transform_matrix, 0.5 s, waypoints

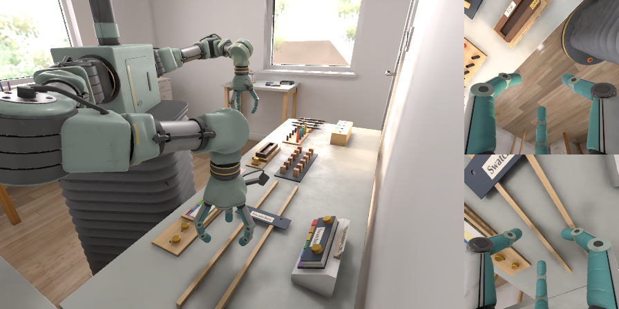R 405 -351 64, -2 1 -100, -2 -100 0, 73, tips 0 -44 146, 38 23 147, -39 22 146. L 405 281 170, 1 0 -100, -62 -78 -1, 75, tips 0 46 146, 39 -23 146, -39 -23 146. Base. Camera 470 -782 460, -10 90 -43, 100 10 -3
right matrix: 1.000 -0.021 -0.023 0.405 -0.021 -1.000 0.005 -0.351 -0.023 -0.005 -1.000 0.064; gripper: 0.073; thumb: 0.000 -0.044 0.146; index: 0.038 0.023 0.147; middle: -0.039 0.022 0.146
left matrix: 0.782 -0.624 0.005 0.405 -0.624 -0.782 0.002 0.281 0.003 -0.005 -1.000 0.170; gripper: 0.075; thumb: 0.000 0.046 0.146; index: 0.039 -0.023 0.146; middle: -0.039 -0.023 0.146
base: 0.000 0.000 0.000

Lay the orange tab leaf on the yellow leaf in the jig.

right matrix: 0.472 -0.881 -0.018 0.460 -0.881 -0.472 0.002 -0.498 -0.010 0.014 -1.000 0.062; thumb: 0.000 -0.045 0.146; index: 0.038 0.022 0.146; middle: -0.039 0.022 0.147
left matrix: 0.782 -0.624 0.005 0.405 -0.624 -0.782 0.002 0.282 0.003 -0.005 -1.000 0.170; index: 0.040 -0.023 0.146; middle: -0.040 -0.023 0.146
base: 0.000 0.000 0.001
